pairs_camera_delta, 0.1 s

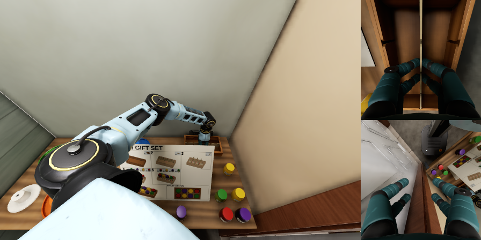R 310 196 100, 0 71 71, -77 -45 45, 45, tips 19 -31 131, 19 30 131, -19 30 131, -19 -30 131. L 143 156 788, 0 71 70, 6 -70 71, 0, tips 19 6 131, 19 -7 130, -19 -7 130, -19 7 130. Base. Head 40 45. Camera 707, 0 -71 -71

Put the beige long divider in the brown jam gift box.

R: position x=+0 y=+0 z=+0 grip=-1 thumb thumb_x=+0 thumb_y=+0 thumb_z=+0 index index_x=+0 index_y=+0 index_z=+0 middle middle_x=+0 middle_y=+0 middle_z=+0 ring ring_x=+0 ring_y=+0 ring_z=+0 | L: position x=+0 y=+2 z=+2 rotation rx=+0.1 ry=+0.0 rz=+0.0 thumb thumb_x=+0 thumb_y=-11 thumb_z=-5 index index_x=+0 index_y=+19 index_z=-10 middle middle_x=+0 middle_y=+18 middle_z=-10 ring ring_x=+0 ring_y=-16 ring_z=-8 | base forward=+0 left=+0 turn_left=+0.0
